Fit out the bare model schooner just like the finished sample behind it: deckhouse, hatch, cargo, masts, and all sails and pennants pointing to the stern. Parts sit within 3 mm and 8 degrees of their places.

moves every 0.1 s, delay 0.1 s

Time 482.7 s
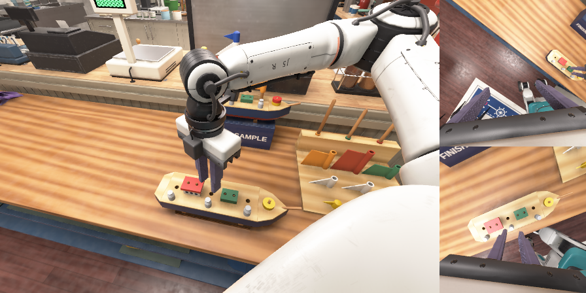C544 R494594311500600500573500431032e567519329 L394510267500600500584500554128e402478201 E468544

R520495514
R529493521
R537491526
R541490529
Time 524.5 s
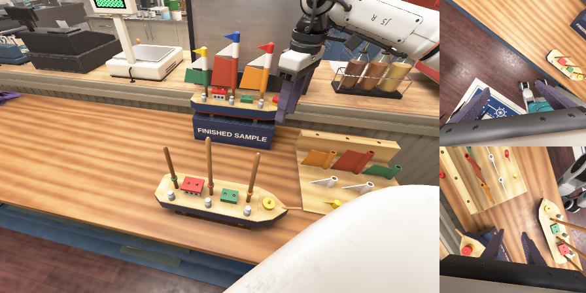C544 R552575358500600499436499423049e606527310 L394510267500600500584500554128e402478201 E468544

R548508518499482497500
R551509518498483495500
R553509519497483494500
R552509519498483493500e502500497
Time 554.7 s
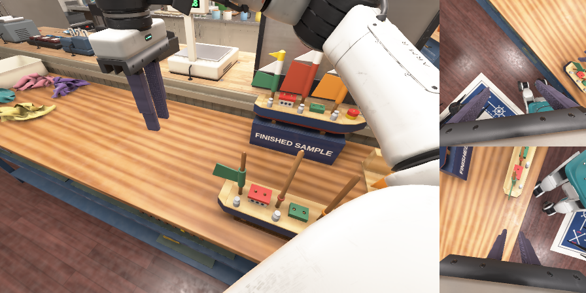C544 R467558326500600500477500403033e540509326 L394510267500600500584500554128e402478202 E468544

B500500422
B500500425
B500500429
B500500434
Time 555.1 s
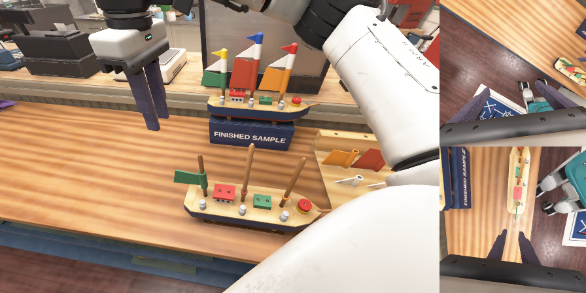C544 R467558326500600500477500403033e540509326 L394510267500600500584500554128e402478202 E468544

B500500439
B500500446
B500500453
L499500499 B500500461
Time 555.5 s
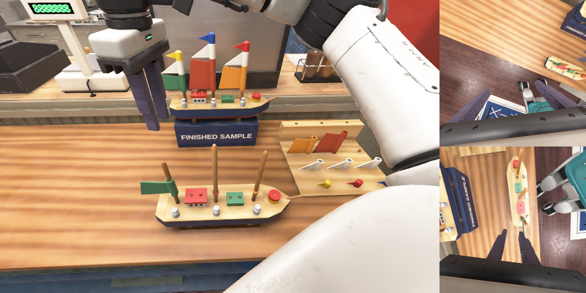C544 R467558326500600500477500403033e539509326 L394510267500600500584500554128e402478202 E468544

R499500499 B500500469
B500500477
L500500499 B500500486
R499500500 L500500499
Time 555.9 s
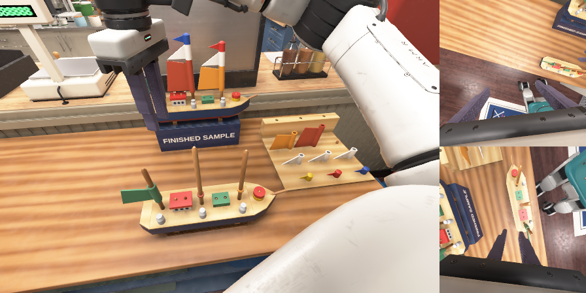C544 R467558325500600500477500403033e539509326 L394510267500600500584500554128e402478201 E468544

hold
hold
hold
L500500500
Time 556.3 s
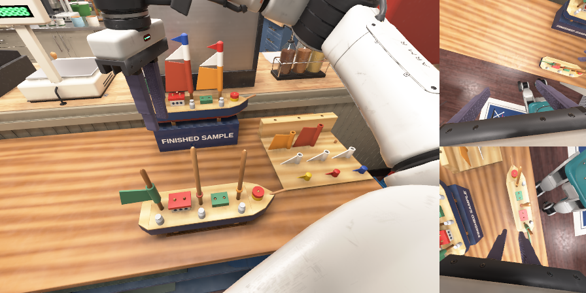C544 R467558326501600500477500403033e539509325 L394510267500600500584500554128e402478201 E468544

hold
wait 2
R505502503500500500503
R512504506500499500500
R523507511500498500500
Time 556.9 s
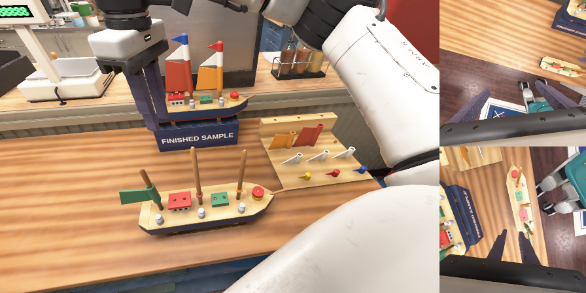C544 R467558326501600500478500403033e540510326 L394510267500600500584500554128e402478201 E468544

R533510516500497500500
R540513520500497500500
R545515522500497499500
R547515523500496499500
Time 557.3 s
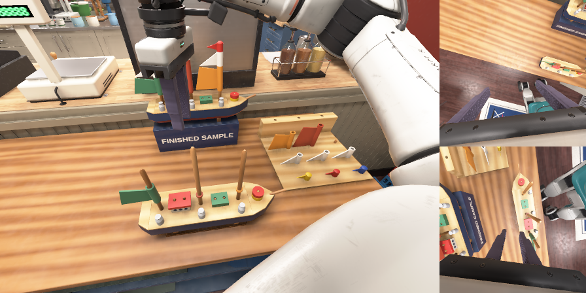C544 R481563332500600500481500402036e553514328 L394510267500600500584500554128e402478201 E468544

R547515523499496499500
R547515523500497499500
R547516522500496499500
R547515523500496500500e538510490
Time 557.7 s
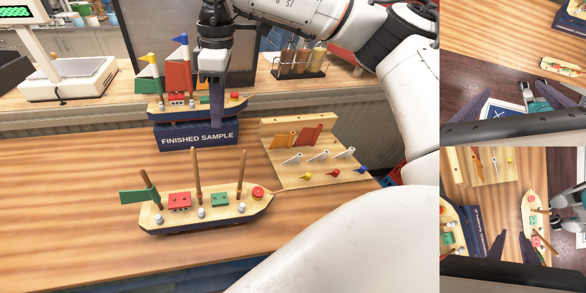C544 R501569343501600500487500401036e572520328 L394510267500600500584500554128e402478201 E468544

R547515523500496500500
R547515523500497499500
R547516523500497499500
R546515523500496499500
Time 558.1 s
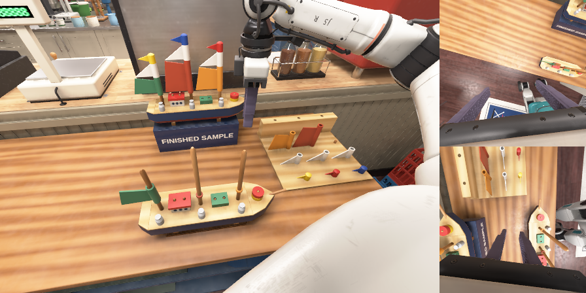C544 R522576353501600500493500400036e588526323 L394510267500600500584500554128e402478201 E468544

R546515523500496499500
R547515523501497499500
R547515523501497499500
R547515523500496500500
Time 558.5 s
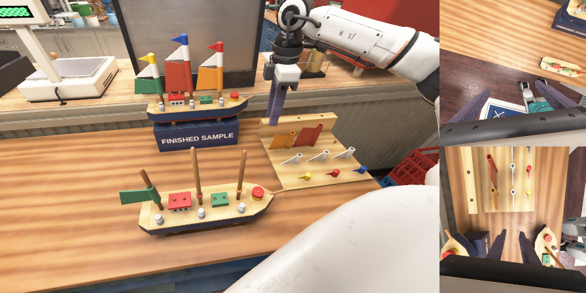C544 R542583363501600500498500400036e599530317 L394510267500600500584500554128e402478201 E468544

R547515523500496500500
R547515523501496499500
R546515523501496499500
R546515523501496499500
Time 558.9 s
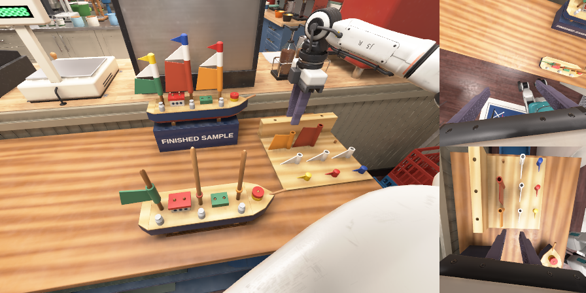C544 R566591374502600500505500400036e605534312 L394510267500600500584500554128e402478201 E468544

R547515523500496499500
R547516523500497499500
R545516523501497500500e495499504
R541516521501496500500
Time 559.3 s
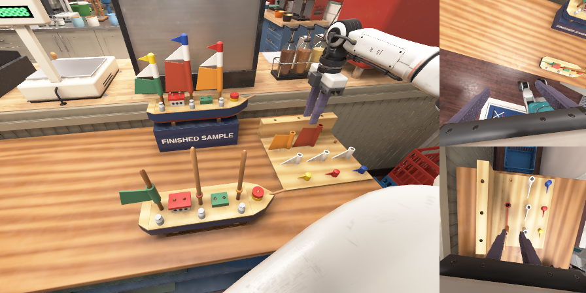C544 R586598384502600499510499401036e605535313 L394510267500600500584500554128e402478201 E468544

R534515518501496499500
R522514512
R511510507501499499500
R504505504
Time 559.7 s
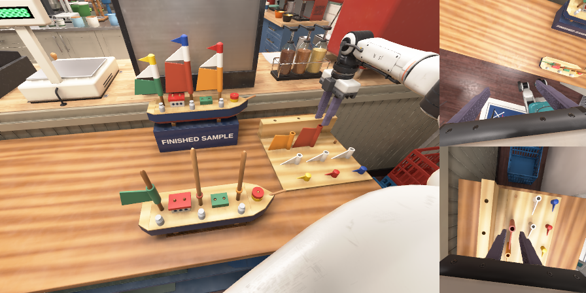C544 R599604390502600499514499401036e601536315 L394511267500600500584500554128e402478201 E468544

hold
hold
R499500500
hold
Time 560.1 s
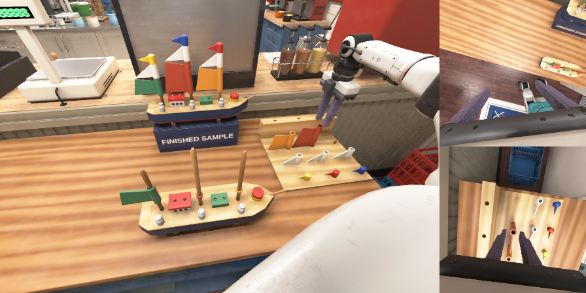C544 R600605391503600500515500401036e601536316 L394511267500600500584500554128e402478201 E468544

R500501500
R500504500
R500508499
R500513499
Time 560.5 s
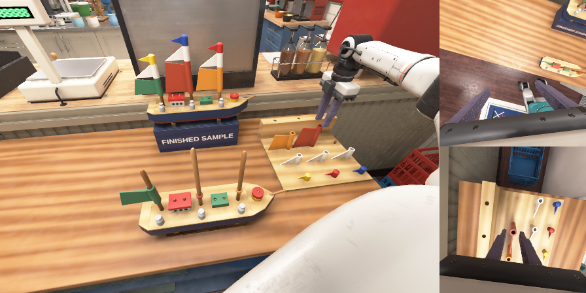C544 R600606391503600500515500401036e601537316 L394511267500600500584500554128e402478201 E468544

R501518499
R501520500
R501520500
R500516500
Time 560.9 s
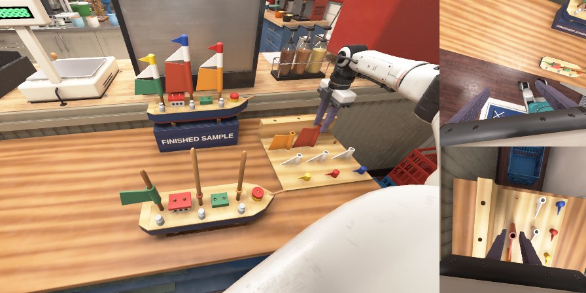C544 R600613391503600500515500401036e601539316 L394511267500600500584500554128e402478201 E468544

R500511500
hold
hold
R500500500501501500464
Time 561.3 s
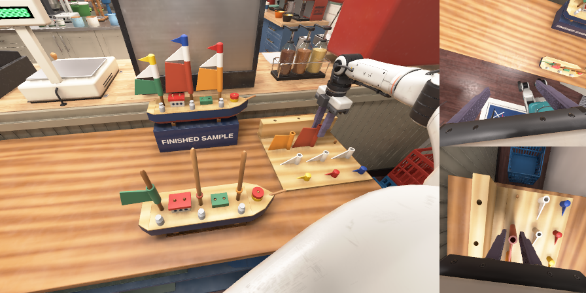C544 R600618391503600500515500401036e600540316 L394511267500600500584500554128e402478201 E468544

hold
R501500500500500500500
R500500500
hold
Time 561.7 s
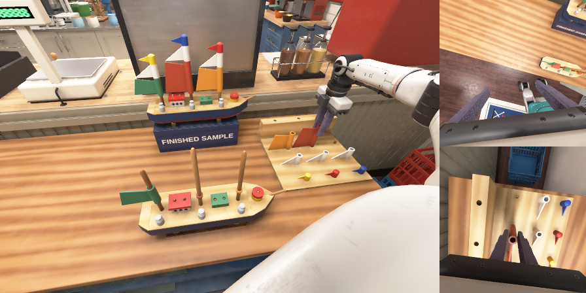C544 R600618391503600501514500401020e601540316 L394511267500600500584500554128e402478201 E468544

hold
R500499500
R500494500
R500487500
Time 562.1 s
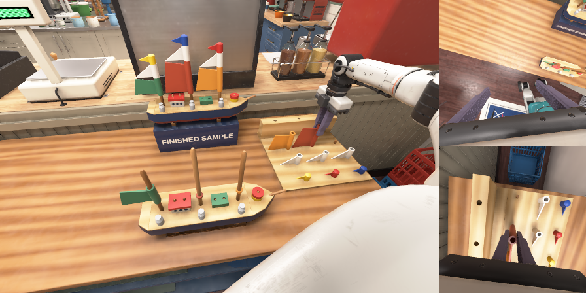C544 R600617391503600501514500401020e601540316 L394511267500600500584500554128e402478201 E468544

R500474500
R499463500
R498454499
R495450498
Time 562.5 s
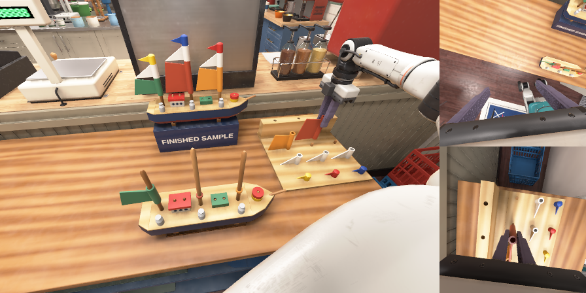C544 R600605391502600501514501401020e602537315 L394511267500600500584500554128e402478201 E468544

R485451495
R475455491499500500500
R465464488e499489499
R457473486499500501500e499491499
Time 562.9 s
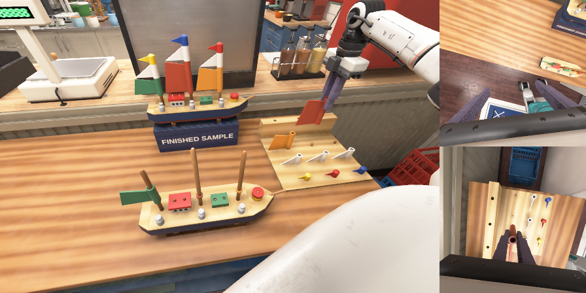C544 R590583387503600501514501401020e602531314 L394510267500600500584500554128e402478201 E468544

R453480484
R451483484
R451484483
R450484483
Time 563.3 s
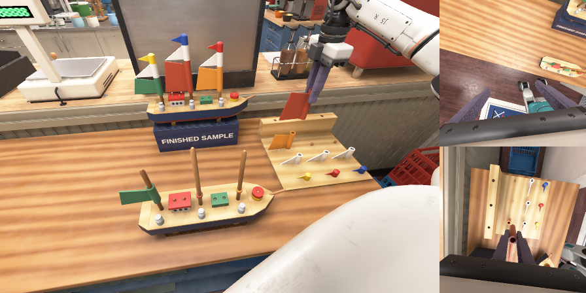C544 R571575381502600501514500401020e601529315 L394510267500600500584500554128e402478201 E468544

R451484482
R452483481
R453483478e486489507
R455484476
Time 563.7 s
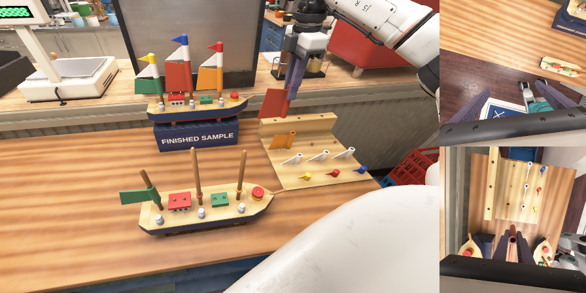C544 R550568373502600501514500401020e596526318 L394510267500600500584500554128e402478201 E468544

R456483474
R457483472499500502500e486487505
R458483470e486482503
R460483468e484478502
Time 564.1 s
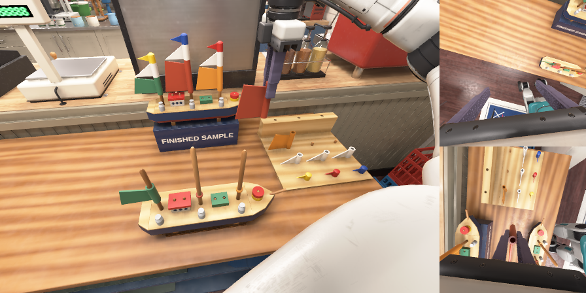C544 R531560361501600500514500401020e589521321 L394510267500600500584500554128e402478201 E468544

R461483467e482479502
R463483465e482477500
R465484463e482477499
R466483462e480480499
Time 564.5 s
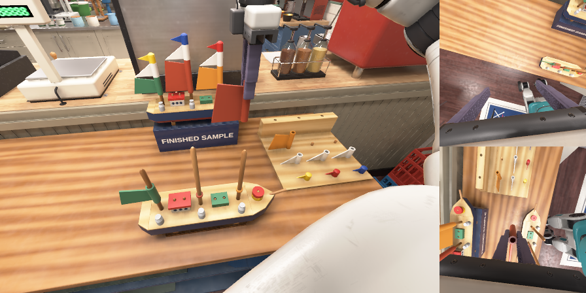C544 R514553346501600500514500401020e582511322 L394510267500600500584500554128e402478201 E468544

R467484461e478483500
R467484461e476483499
R467484460
R467484460
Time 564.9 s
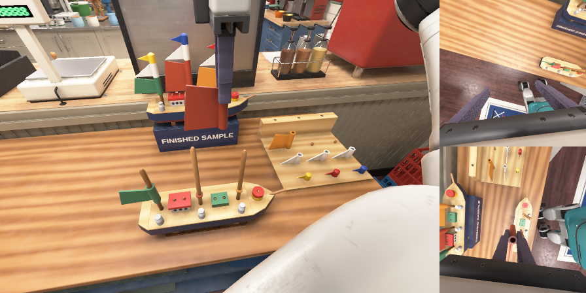C544 R500546329501600500514500401020e572502321 L394510267500600500584500554128e402478201 E468544

R470487464
R474491469
R483497479
R490502488
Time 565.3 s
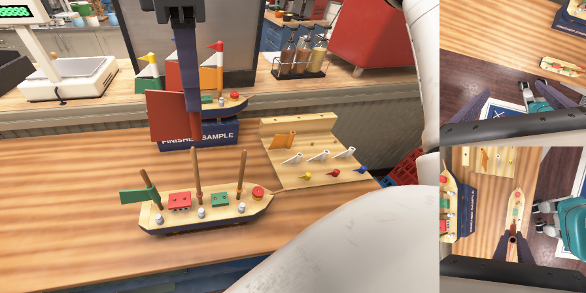C544 R487541313501600500514500401020e558495320 L394510267500600500584500554128e402478201 E468544

R496503495
R499501499500500501500
hold
hold
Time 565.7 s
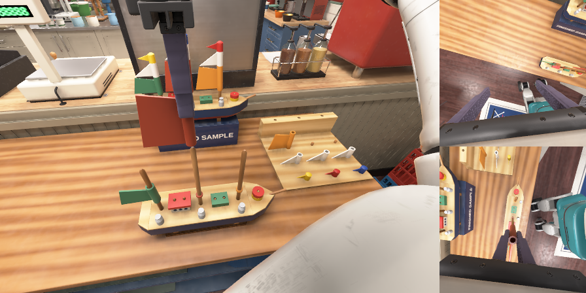C544 R486541312500600500514500401020e558495320 L394510267500600500584500554128e402478201 E468544

hold
R500504500
R501508500e501500500
R501510500500500499500
R500510500
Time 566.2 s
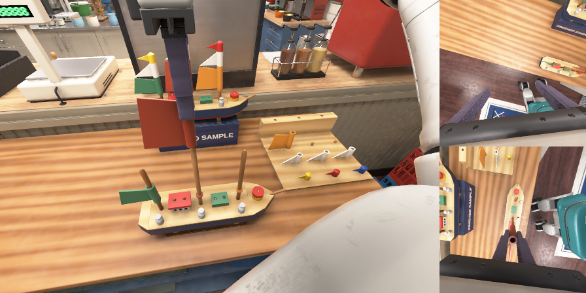C544 R486544312500600500514500401020e558495320 L394510267500600500584500554128e402478201 E468544

R500514500
R500519500
R500526500
R500532500
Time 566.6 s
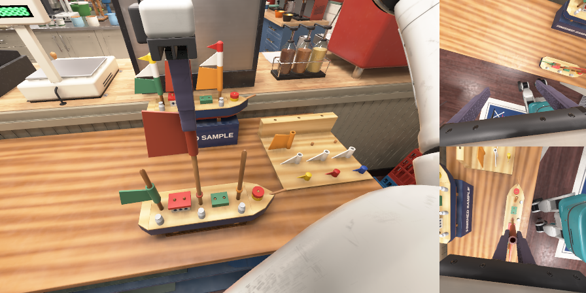C544 R486549312501600500514500401020e558497321 L394510267500600500584500554128e402478201 E468544

R500535501
R500535501e503512506
R500534500499500501500e502511505
R500534500
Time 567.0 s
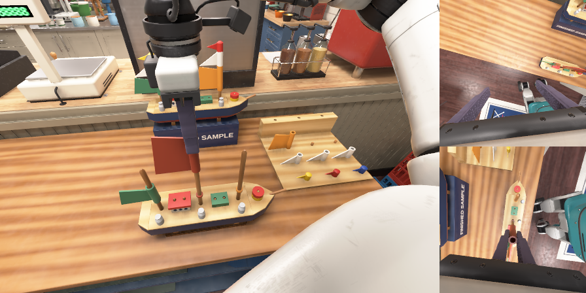C544 R486564312501600500514500401020e559503324 L394510267500600500584500554128e402478201 E468544

R500535500
R500534500
R500530500500500500500
R500526500
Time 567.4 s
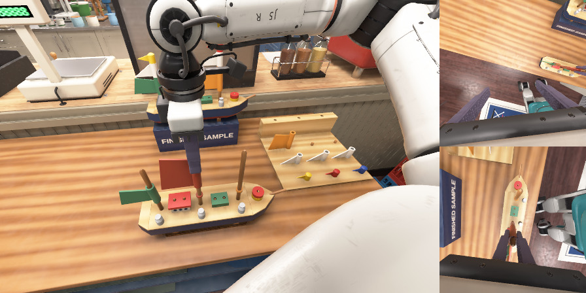C544 R486580312500600499514499401020e560510327 L394510267500600500584500554128e402478201 E468544

R500518500
R500511500
hold
hold
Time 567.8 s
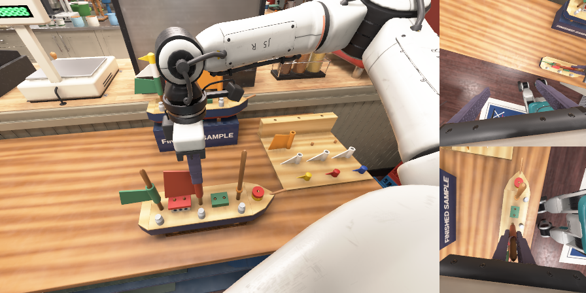C544 R486588312501600499514499401020e559513328 L394510267500600500584500554128e402478201 E468544

hold
R500501500500500500513
hold
hold
hold
